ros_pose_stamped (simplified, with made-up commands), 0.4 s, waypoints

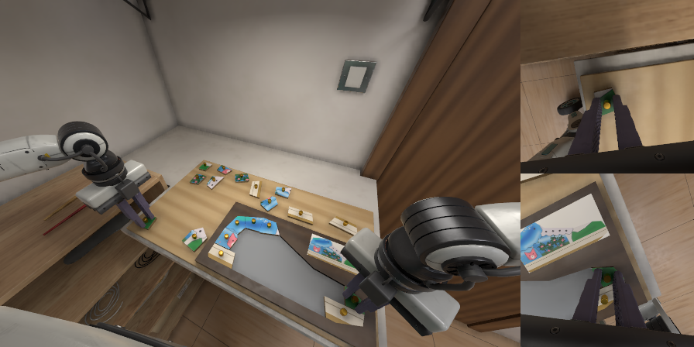R 289 -145 41, 0 0 -100, -69 -73 0, 18. L 347 414 35, 0 0 -100, 98 -18 0, 19. Base. Camera 151 20 467, 72 18 -67, 24 -97 0
right_pose: {position: {x: 0.2887, y: -0.1454, z: 0.0412}, orientation: {x: 0.929, y: -0.371, z: 0.001, w: 0.000}}
right_gripper: {position: 0.0185}
left_pose: {position: {x: 0.3475, y: 0.4137, z: 0.0354}, orientation: {x: -0.767, y: -0.641, z: -0.002, w: 0.000}}
left_gripper: {position: 0.0187}
base: {forward: 0.0000, left: 0.0000, turn_left: 0.000}

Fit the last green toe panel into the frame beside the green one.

right_pose: {position: {x: 0.2892, y: -0.1454, z: 0.0462}, orientation: {x: 0.929, y: -0.371, z: 0.001, w: 0.002}}
right_gripper: {position: 0.0245}
left_pose: {position: {x: 0.3475, y: 0.4137, z: 0.0399}, orientation: {x: -0.767, y: -0.641, z: -0.002, w: 0.000}}
left_gripper: {position: 0.0005}
